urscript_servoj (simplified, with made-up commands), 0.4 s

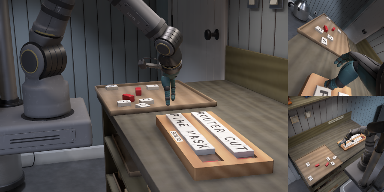R joints 44 19 30 119 39 47 -111, 423 3 74, 0 0 -100, 37 93 0, 55, tips 12 5 105, 18 73 105, 3 73 105. Torso joints 518. Base. Camera 91 -1162 369, 21 95 -23, 98 -22 -3
servoj([0.7687, 0.3322, 0.5249, 2.0738, 0.6734, 0.8203, -1.9430])
rq_move(82)
set_thumb([0.012, 0.005, 0.105])
set_index([0.018, 0.073, 0.105])
set_middle([0.003, 0.073, 0.105])
set_torso([0.518])
set_base([0.000, 0.000, 0.0000])

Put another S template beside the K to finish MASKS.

servoj([0.5242, 0.4165, 0.6660, 2.0587, 0.5425, 0.8351, -1.9753])
rq_move(80)
set_middle([0.003, 0.074, 0.105])
